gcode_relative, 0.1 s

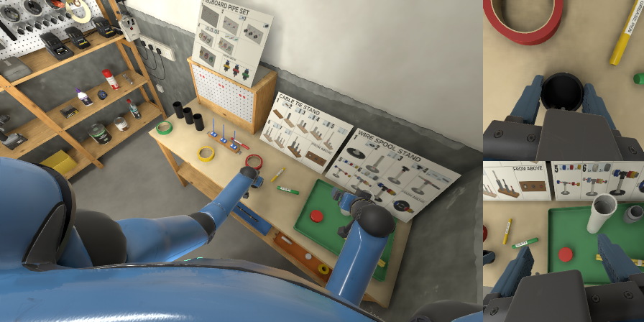R 435 -294 314, 62 -14 -77, -22 -98 0, 94. L 576 47 30, 39 -13 -91, -32 -95 0, 57. Base. Camera 98 16 944, 53 12 -84, 22 -98 0

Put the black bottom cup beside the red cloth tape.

T1 G91 G1 X6.6 Y-12.2 Z-9.3 A-0.1 B0.5 C-1.4 S94.0
T2 G91 G1 X-0.3 Y0.2 Z3.0 A0.0 B0.0 C0.0 S73.2
